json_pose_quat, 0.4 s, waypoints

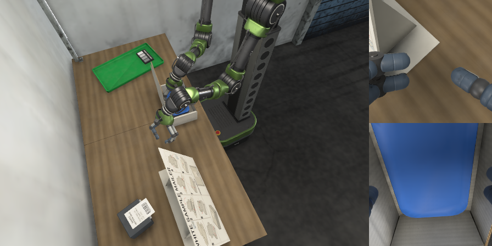R 479 117 86, 2 10 -99, -99 12 0, 118, tips 0 -68 146, 12 67 147, -12 67 147. L 669 382 175, 42 51 -75, 61 -77 -18, 40, tips 0 29 130, 12 -28 131, -12 -28 130. Base. Camera 742 870 1114, -19 -48 -86, -90 44 -5
{"right": {"position": [0.479, 0.117, 0.086], "rotation": [0.040, -0.661, 0.748, 0.032], "gripper": 0.118, "thumb": [0.000, -0.068, 0.146], "index": [0.012, 0.067, 0.147], "middle": [-0.012, 0.067, 0.147]}, "left": {"position": [0.669, 0.382, 0.175], "rotation": [0.193, -0.892, -0.279, -0.297], "gripper": 0.040, "thumb": [0.000, 0.029, 0.130], "index": [0.012, -0.028, 0.131], "middle": [-0.012, -0.028, 0.130]}, "base": [0.000, 0.000, 0.000]}

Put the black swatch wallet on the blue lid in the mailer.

{"right": {"position": [0.435, 0.035, 0.137], "rotation": [0.039, -0.662, 0.748, 0.033], "gripper": 0.109, "thumb": [0.000, -0.064, 0.145], "index": [0.012, 0.063, 0.146], "middle": [-0.012, 0.062, 0.146]}, "left": {"position": [0.668, 0.382, 0.175], "index": [0.012, -0.027, 0.131], "middle": [-0.012, -0.027, 0.131]}}
